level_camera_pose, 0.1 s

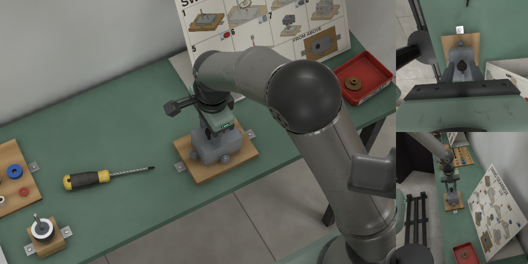R 40 1229 719, 0 100 0, -47 0 88, 38. Camera 1331, 1 86 50, 100 -1 0
R510807430500600500453500588038

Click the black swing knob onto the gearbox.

R511800429500600500452500588047
